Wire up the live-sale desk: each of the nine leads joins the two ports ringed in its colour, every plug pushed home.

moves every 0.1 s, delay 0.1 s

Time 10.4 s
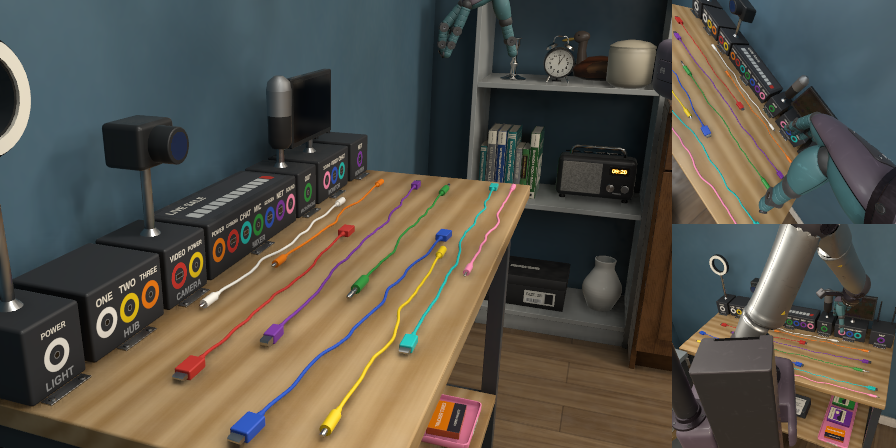C519 R567527566500600500400500496096t515488623i521606624m504606625r487607622l472604602e646413535

hold
Rm500498500
Ri498500500m500481499r500489501l500498501
Ri496500500m500456485r500458494l502476507
Ri495500500m502445462r502437467l506446496
Rm502460457r503450448l507439468
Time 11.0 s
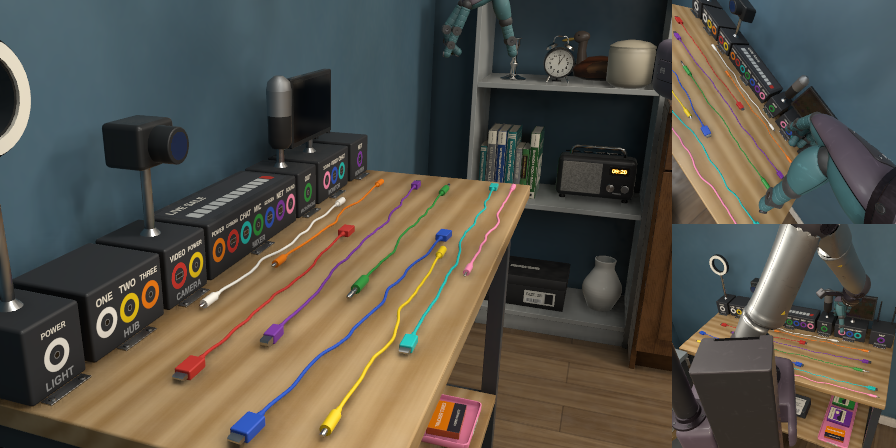C519 R567527566500600500400500496086t515488623i518605624m504571617r487576620l473588608e646413535

Ri498500500m502483470r502478457l505462455
Rm501496487l501489465
Rm500499494l500501487
Rm500500495r500500498l501500496
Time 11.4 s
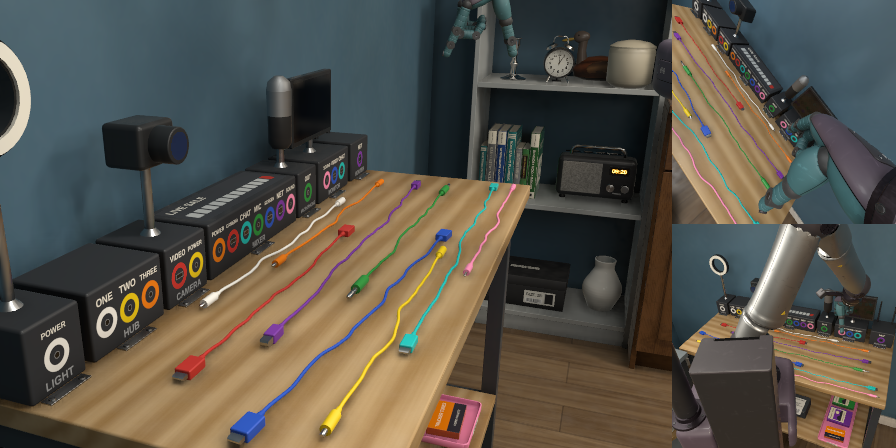C519 R567527566500600500400500496072t515488623i515605624m506544578r490540570l478538564e646413535

Rr500500498l501500498 B501503498
Rr500500498 B504510494
Rr500500498 B507520487
R500499497l500501499 B511530481
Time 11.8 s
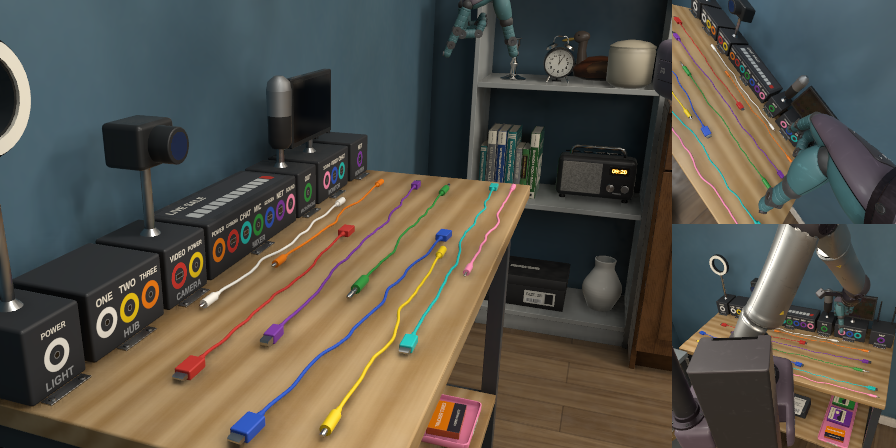C519 R567527565500600500400500497072t515488623i515605624m506544574r490539568l479538561e646413533

B515538475
Rr500501499l500501499 B518546470
B520552465
R499500499 B522557462
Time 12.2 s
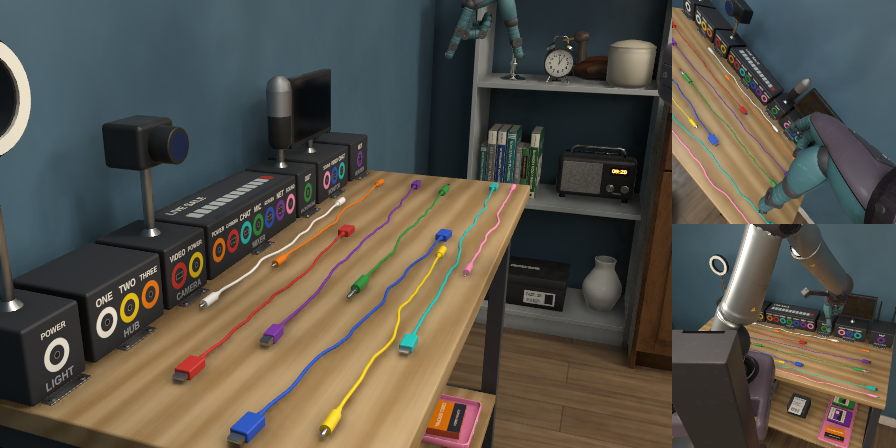C519 R567527554500600500400500505072t515488623i515606624m506544574r490540567l479539560e643413518

B524560460
B525562459
B525563458
B524562459
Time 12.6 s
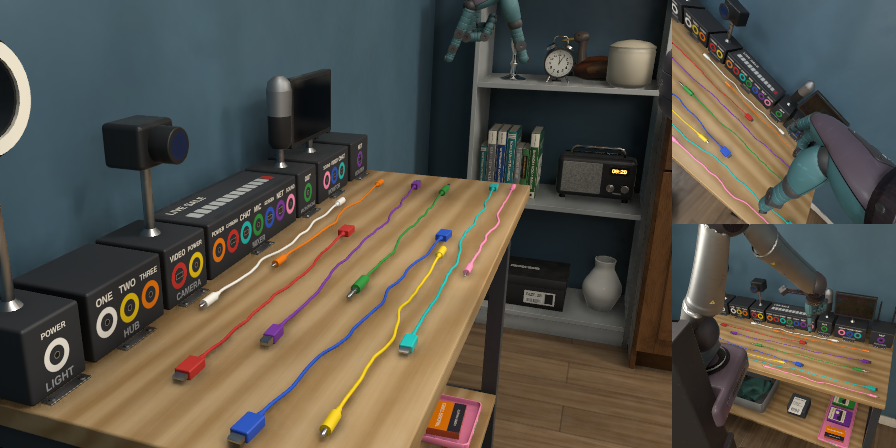C519 R565527541500600500401500516072t515488623i515606624m506544574r490540566l479539560e636413494

B523559461
B522554464
B519549467
B516542472
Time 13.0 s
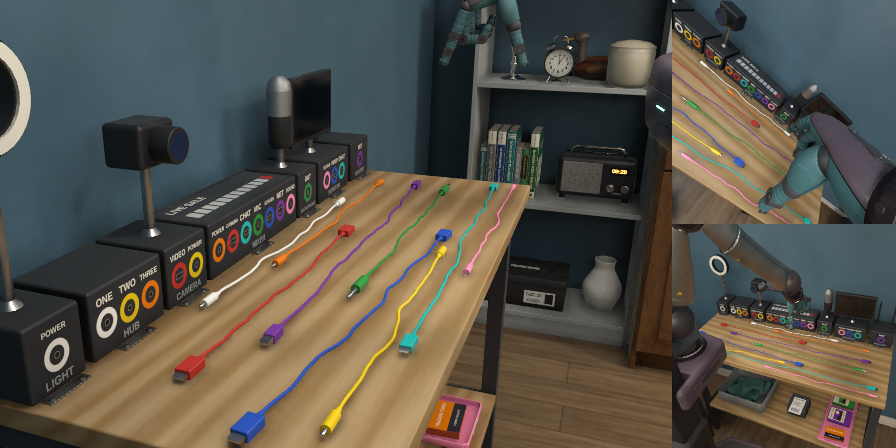C519 R560526524500600500404500529072t515488623i515606624m506544574r490540566l479539560e626413471

B513534477
B510525483
B506516489
hold
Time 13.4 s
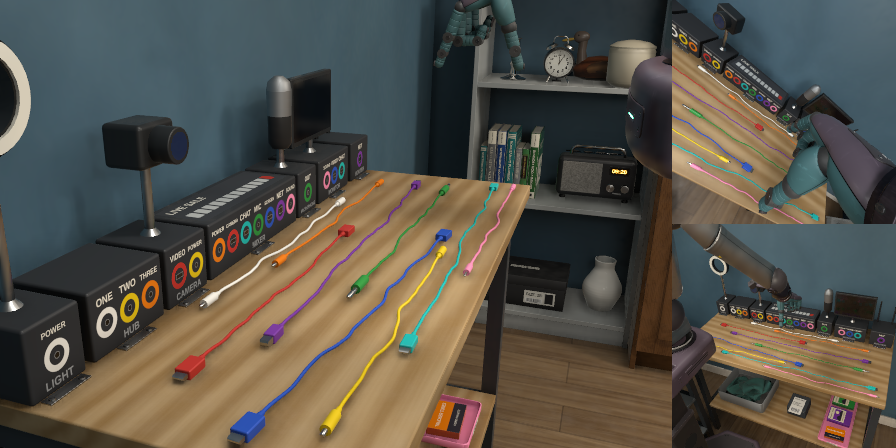C519 R557527516500600500406500535072t515488623i515606624m506544574r490540566l479539560e618413458

hold
hold
hold
hold
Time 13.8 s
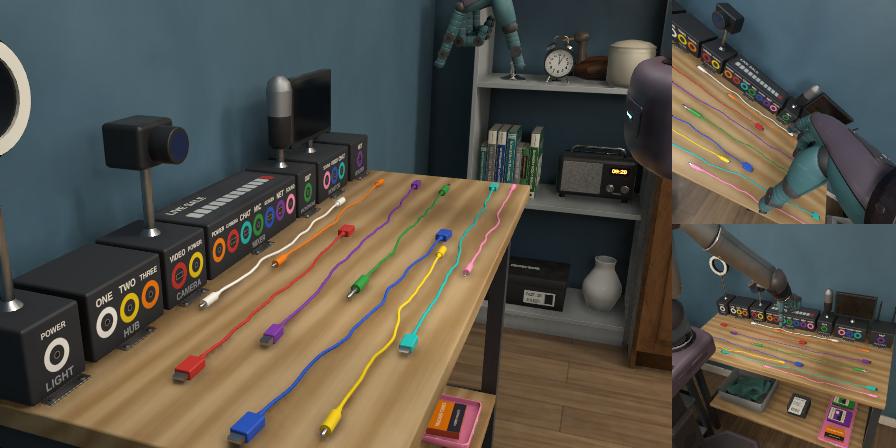C519 R557527516500600500406500535072t515488623i515606624m506544574r490540566l479539560e618413457

hold
hold
hold
hold
R500504499e500504500
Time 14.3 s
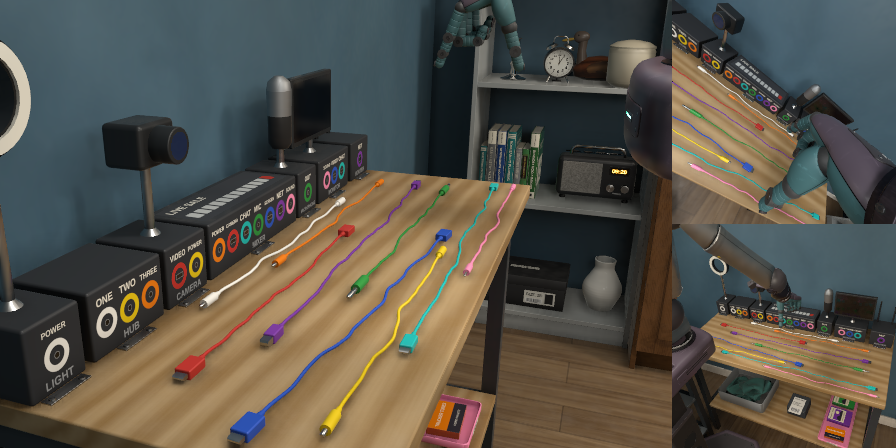C519 R557527516500600500406500535072t515488623i515606624m506544574r490540566l479539560e617413457

R500512499e500512500
R500521499e500521501
R500529500e501527503
R500533500e502530505
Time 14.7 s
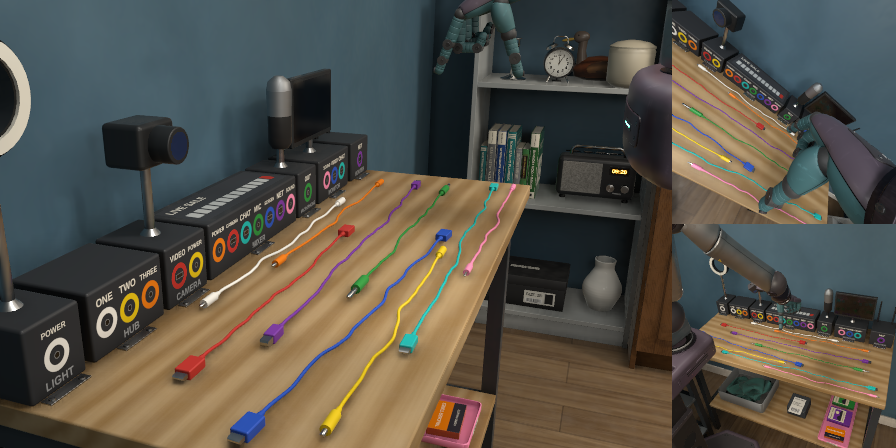C519 R557530516500600500406500535072t515488623i515606624m506544574r490540566l479539560e618416457

R500530499e501529503
R501527499e501527501
R501525499e500526499
R500526499e500527500
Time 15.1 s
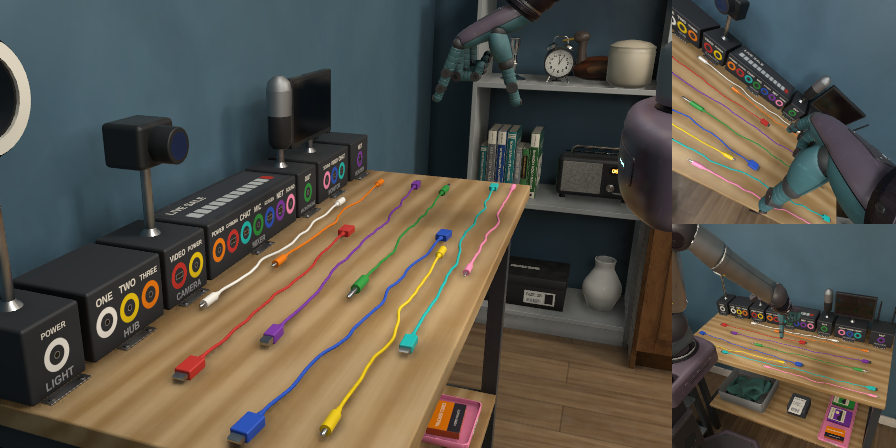C519 R557539516500600500406500535072t515488623i515606624m506544574r490540566l479539560e618426458

R500524499e499526497
R500517500e498522494
Re498513494
hold
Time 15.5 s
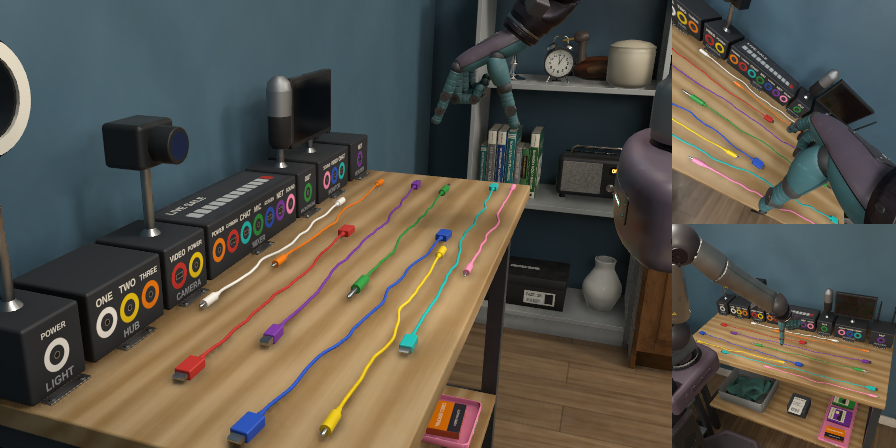C519 R557549516500600500406500535072t515488623i515606624m506544574r490540566l479539560e618435457

hold
hold
hold
R500501498
R498501497
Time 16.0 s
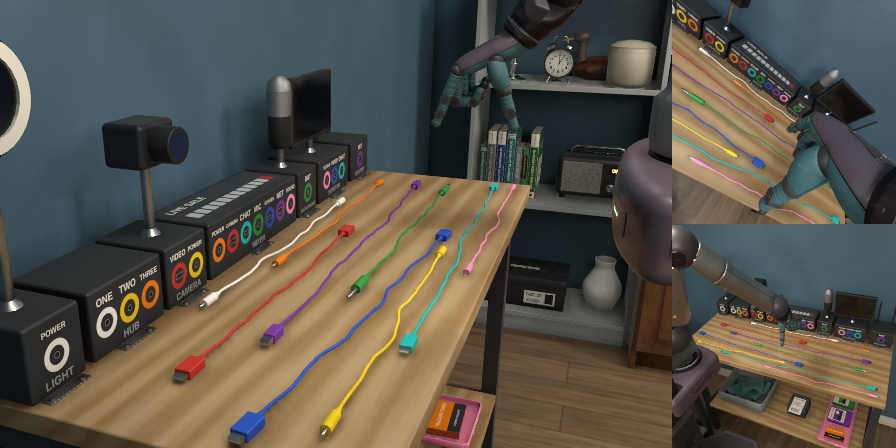C519 R557549516500600500406500535072t515488623i515606624m506544574r490540566l479539560e617436456

R495502496499500499500
R492504494
R489505491499500498500
R486507488498500498500
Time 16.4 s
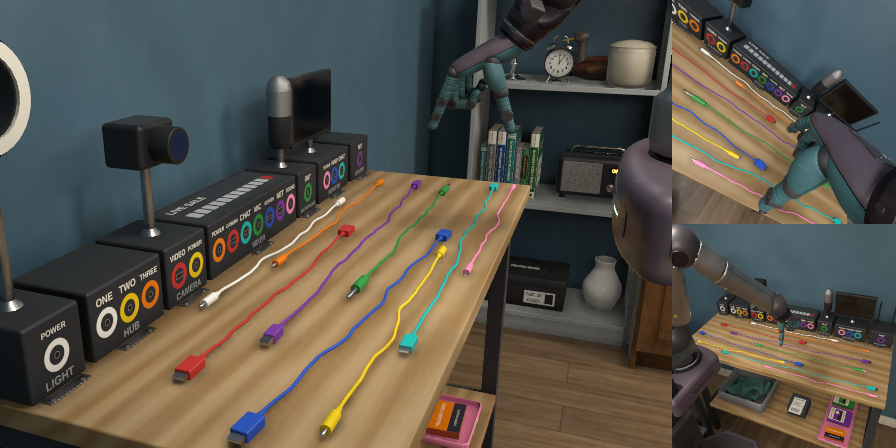C519 R556550515501600499406501535072t515488623i515606624m506544574r490540566l479539560e617436457

R483508485498500497500
R480509483497501497500
R478510480498501496500
R476511477498501496500e475497501
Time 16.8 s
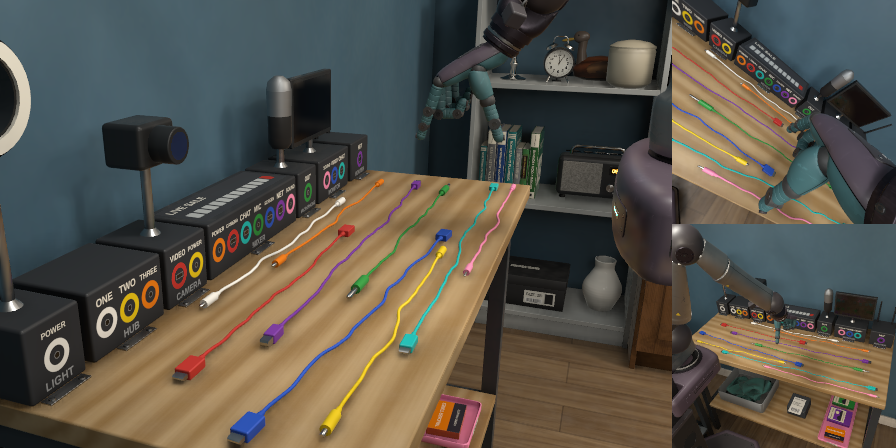C519 R550553511504600497406505535072t515488623i515606624m506544574r490540566l479539560e612436458

R475511475498501496500e473497499
R474511473498501496500e472497498
R474512470499501496500e473498496
R473511468500501496500e472498494
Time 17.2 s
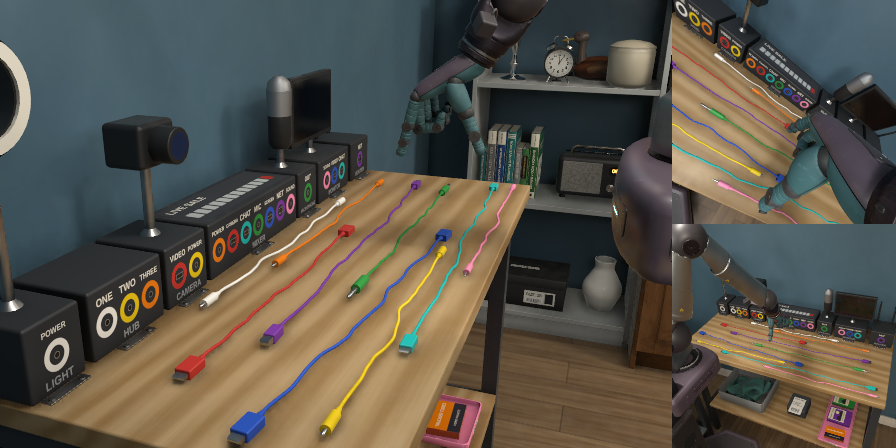C519 R541557502509599494407511536072t515488623i515606624m506544574r490540566l479539560e604435458

R473510467500501497500e472498492
R474509465500500497500
R475509464501500498500
R476508463502500498500
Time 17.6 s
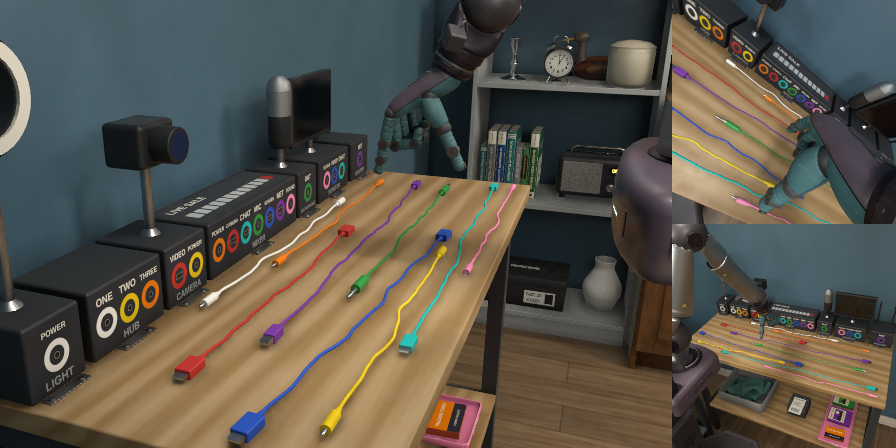C519 R533560492512599493408514537072t515488623i515606624m506544574r490540566l479539560e594434456

R477507463502501499500
R478506462502501500500
R479505462502501501500
R481503463502500502500
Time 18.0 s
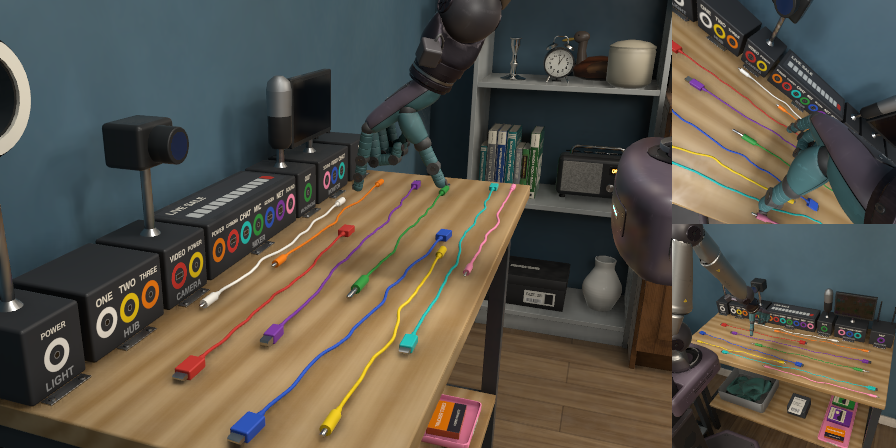C519 R524563478514599496409515538072t515488623i515606624m506544574r490540566l479539560e586434450

R482502463503500502500
R484501464502500503500
R485500464502499503500e487498477
R487499466502499504500e489498479
